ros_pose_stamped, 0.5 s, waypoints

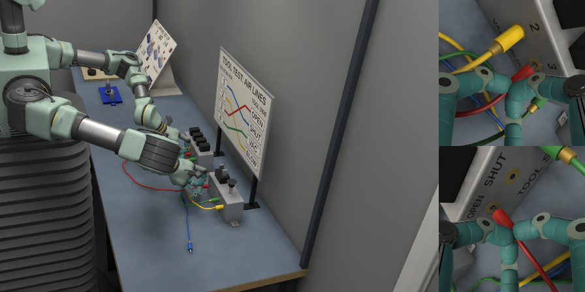R 552 -188 49, 70 6 -71, -71 -5 -70, 3, tips 0 -7 129, 11 4 132, -10 2 133. L 551 21 49, 62 2 -79, 79 2 62, 2, tips 0 5 128, 10 -3 134, -10 -4 133. Base. Camera 102 -1358 974, 34 79 -52, 93 -34 9
right_pose: {position: {x: 0.5519, y: -0.1880, z: 0.0493}, orientation: {x: -0.678, y: 0.630, z: -0.256, w: 0.278}}
right_gripper: {position: 0.0029}
right_thumb: {thumb_x: 0.0000, thumb_y: -0.0071, thumb_z: 0.1288}
right_index: {index_x: 0.0107, index_y: 0.0038, index_z: 0.1323}
right_middle: {middle_x: -0.0096, middle_y: 0.0024, middle_z: 0.1329}
left_pose: {position: {x: 0.5514, y: 0.0208, z: 0.0488}, orientation: {x: 0.657, y: 0.679, z: 0.235, w: 0.226}}
left_gripper: {position: 0.0016}
left_thumb: {thumb_x: 0.0000, thumb_y: 0.0050, thumb_z: 0.1285}
left_index: {index_x: 0.0103, index_y: -0.0032, index_z: 0.1338}
left_middle: {middle_x: -0.0099, middle_y: -0.0035, middle_z: 0.1334}
base: {forward: 0.0000, left: 0.0000, turn_left: 0.000}

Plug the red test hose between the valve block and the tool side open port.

right_pose: {position: {x: 0.5555, y: -0.1880, z: 0.0500}, orientation: {x: -0.678, y: 0.630, z: -0.256, w: 0.279}}
right_gripper: {position: 0.0000}
right_thumb: {thumb_x: 0.0000, thumb_y: -0.0021, thumb_z: 0.1268}
right_index: {index_x: -0.0063, index_y: -0.0021, index_z: 0.1183}
right_middle: {middle_x: 0.0094, middle_y: -0.0044, middle_z: 0.1169}
left_pose: {position: {x: 0.5556, y: 0.0219, z: 0.0496}, orientation: {x: 0.657, y: 0.679, z: 0.236, w: 0.227}}
left_gripper: {position: 0.0006}
left_thumb: {thumb_x: 0.0000, thumb_y: -0.0032, thumb_z: 0.1236}
left_index: {index_x: -0.0097, index_y: 0.0057, index_z: 0.1158}
left_middle: {middle_x: 0.0092, middle_y: 0.0057, middle_z: 0.1167}
